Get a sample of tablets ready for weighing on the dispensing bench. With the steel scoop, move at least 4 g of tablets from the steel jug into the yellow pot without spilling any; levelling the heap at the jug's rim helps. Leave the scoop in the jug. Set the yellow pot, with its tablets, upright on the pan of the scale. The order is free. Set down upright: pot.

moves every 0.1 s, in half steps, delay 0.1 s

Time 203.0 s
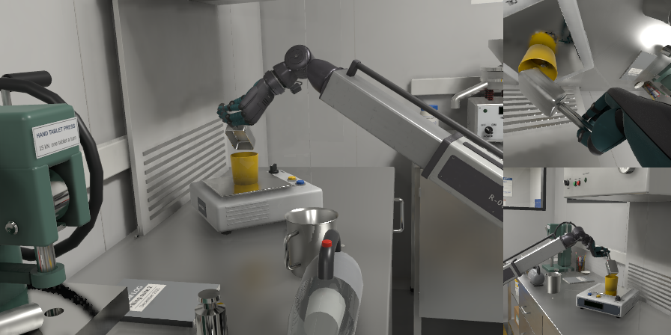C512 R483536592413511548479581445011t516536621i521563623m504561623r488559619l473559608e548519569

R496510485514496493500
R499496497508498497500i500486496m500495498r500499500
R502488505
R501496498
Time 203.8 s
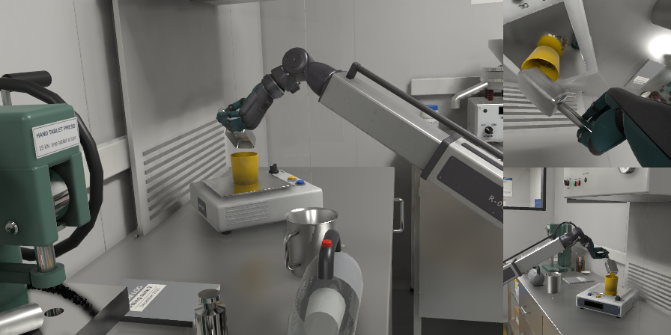C512 R482538590412510547483586452011t516536621i522563623m504561623r488559619l473559608e547520564

R496508489
R494510489
Rt498517493i499487496r500498499
hold
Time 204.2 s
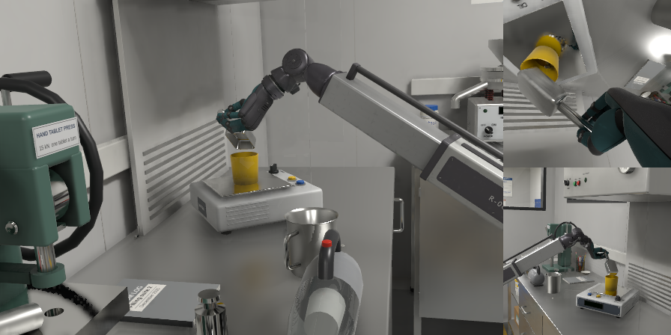C512 R482538589412510547483586452011t516536621i522563623m504561623r488559619l473559608e547521564

hold
R501488503494502504500
R504478511485504509500
R506470520477504512500
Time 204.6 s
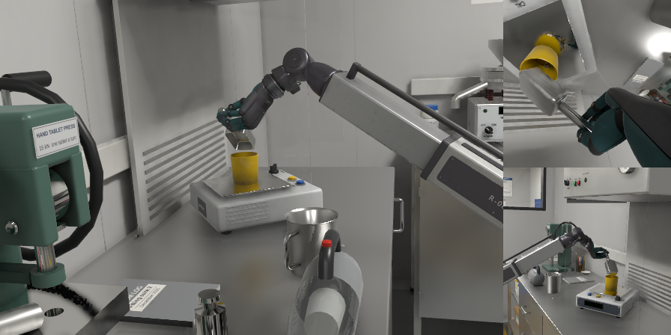C512 R482538590413510548482585450011t516536621i521563623m504560623r488559618l473559608e547520565

R508466526469504515500
R511464529467506516500
R514466532467506516500
R515470535469506517500
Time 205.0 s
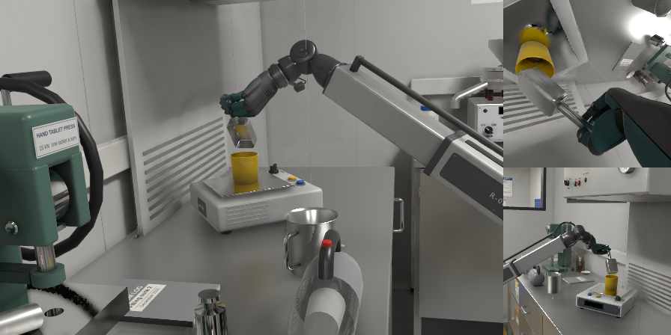C512 R485530596414511549471568433011t516536621i521563623m504560623r488559619l473559608e551517574

R515472535469504517500
R517476536467504516500
R519478537467504516500
R521482538466504518500
